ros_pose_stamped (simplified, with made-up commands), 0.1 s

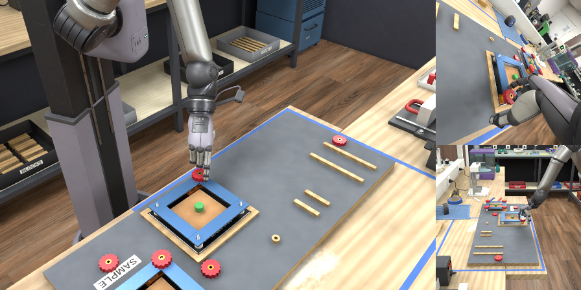R 422 -275 60, 0 0 -100, 29 -96 0, 42, tips 13 4 105, 15 79 105, 6 37 62, -8 34 55. Camera 690 -921 660, -28 74 -61, 94 35 0
pose: {position: {x: 0.4216, y: -0.2751, z: 0.0601}, orientation: {x: 0.989, y: 0.145, z: 0.002, w: 0.001}}
gripper: {position: 0.0417}
thumb: {thumb_x: 0.0127, thumb_y: 0.0039, thumb_z: 0.1047}
index: {index_x: 0.0155, index_y: 0.0794, index_z: 0.1053}
middle: {middle_x: 0.0056, middle_y: 0.0369, middle_z: 0.0623}
ring: {ring_x: -0.0082, ring_y: 0.0340, ring_z: 0.0552}

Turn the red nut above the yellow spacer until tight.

pose: {position: {x: 0.3971, y: -0.3049, z: 0.0592}, orientation: {x: 0.990, y: 0.141, z: 0.000, w: 0.000}}
gripper: {position: 0.0395}
thumb: {thumb_x: 0.0128, thumb_y: 0.0033, thumb_z: 0.1047}
index: {index_x: 0.0124, index_y: 0.0743, index_z: 0.1055}
middle: {middle_x: 0.0056, middle_y: 0.0369, middle_z: 0.0616}
ring: {ring_x: -0.0082, ring_y: 0.0339, ring_z: 0.0551}
